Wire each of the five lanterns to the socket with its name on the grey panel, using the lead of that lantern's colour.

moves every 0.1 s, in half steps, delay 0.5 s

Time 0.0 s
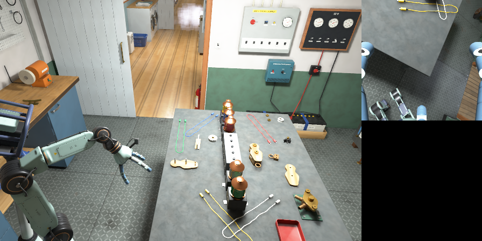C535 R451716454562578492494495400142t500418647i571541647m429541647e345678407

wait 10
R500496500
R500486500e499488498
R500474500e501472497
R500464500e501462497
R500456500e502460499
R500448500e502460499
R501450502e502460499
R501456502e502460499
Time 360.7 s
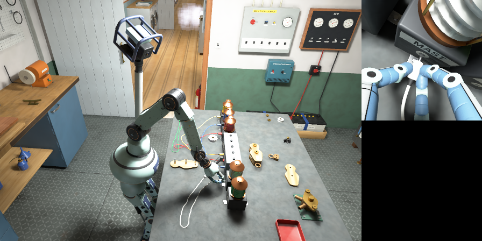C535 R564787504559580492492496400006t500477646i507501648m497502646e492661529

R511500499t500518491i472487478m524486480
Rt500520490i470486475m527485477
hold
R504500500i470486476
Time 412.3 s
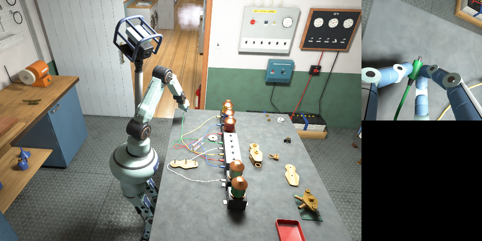C535 R513772688525582552594493467007t500476645i507500647m496501646e472658603

R509448554501504502500
R511450553
R512452552503502501500
R513454549505504502500
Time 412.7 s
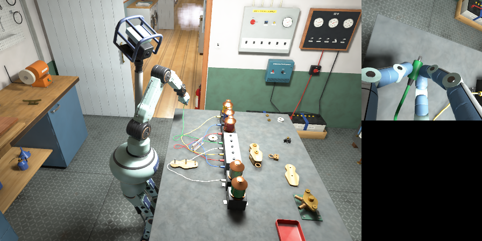C535 R513762698523583551595493469007t500476646i506500647m496501646e470658604

R512464537
R508474525504500498500
R504488512504500498500
hold
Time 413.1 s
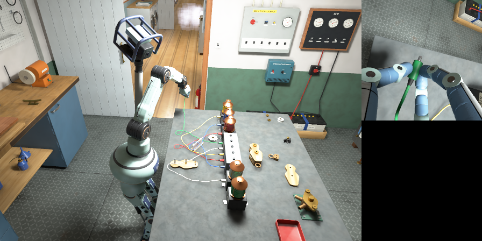C535 R515752709523583550594494466007t500476646i506500647m496501646e469660608

hold
hold
R509492500500502500500
R522484500500504500500
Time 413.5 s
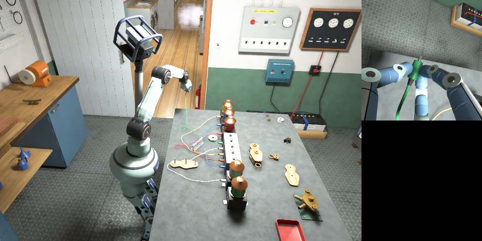C535 R517743717524582552593495465007t500476646i506500647m496501646e469662611

R538472499502506499500
R553462498504510498500
R567448496504514496500
R578436490508516494500
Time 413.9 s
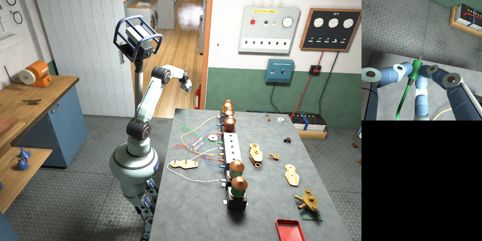C535 R517743717524581553593495464007t500476646i506500647m496501646e469662611

R585422482510518493500
R585414473512518492500
R580408463513518489500
R570406456513518489500
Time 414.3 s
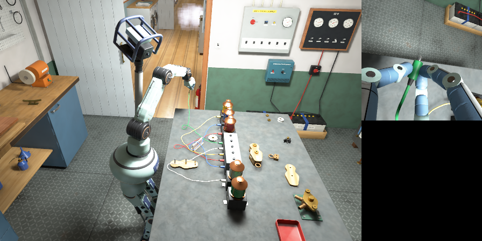C535 R527736717528580553591495459007t500476646i506500647m496501646e471663610

R561400447514518488500
R554400438513518489500
R544400431509514491500
R539402425506512495500
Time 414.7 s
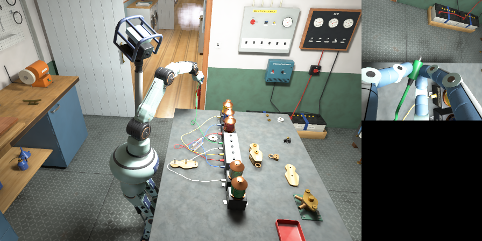C535 R545719713539574554584494447007t500476646i506500647m496501646e475663607

R530406420504512496500
R525408416503512496500
R518412411501512497500
R516414405502514499500
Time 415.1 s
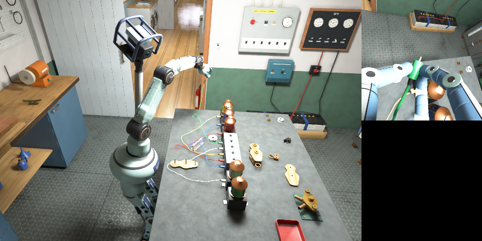C535 R559697701552566555576494436007t500476646i506500647m496501646e475657599

R509418402502514499500t500514494i477490484m519490486
R505420397500514500500t500516493i475489481m521488483
R499424395497514499500t500514494i477490484m519490486
R496430397497514499500t500516493i475489481m521488483
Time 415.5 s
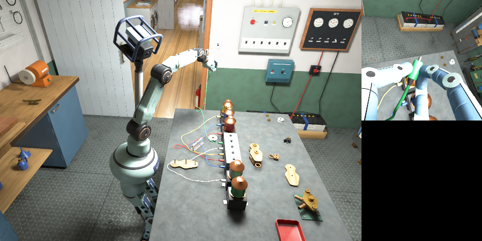C535 R565676683558562552570494429007t500476646i506500647m496501646e472650588

R494432394500516500500t500518492i472488479m524487481
R491436388500516500500t500519491i471487477m525487479
R491444386498518501500
R488450385499520503500
